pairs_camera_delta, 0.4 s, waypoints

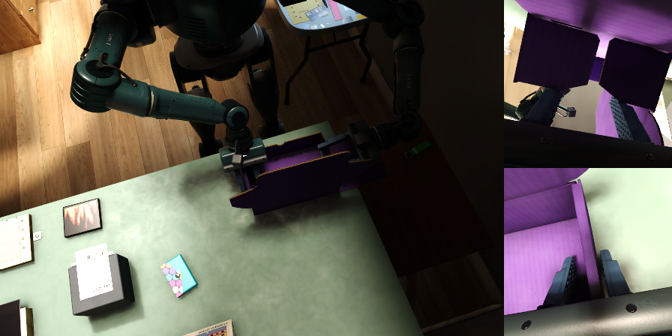R -4 46 991, 20 83 53, -96 27 -6, 32. L 193 -25 961, -90 37 22, 27 89 -37, 59. Base. Camera 1259, -6 -39 -92

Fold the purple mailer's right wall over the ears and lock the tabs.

R: position x=+0 y=+7 z=+15 rotation rx=-0.6 ry=-1.3 rz=+2.2 | L: position x=+1 y=+2 z=+5 rotation rx=+0.5 ry=+0.1 rz=-0.1 grip=+3
